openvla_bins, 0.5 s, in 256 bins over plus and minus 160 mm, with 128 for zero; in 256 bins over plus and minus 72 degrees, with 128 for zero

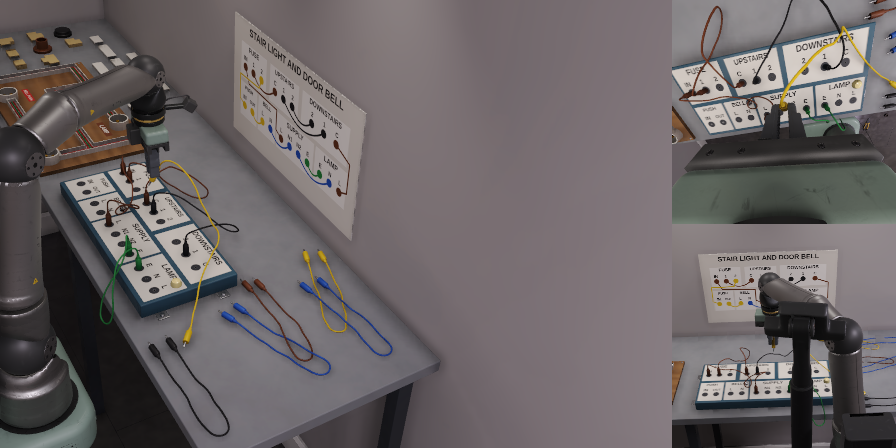R -392 -117 1740, -7 80 60, 46 55 -69, 11. Base. Camera 1168, 9 -80 -59

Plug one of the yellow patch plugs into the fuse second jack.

85 99 202 148 116 91 0 128 128 128
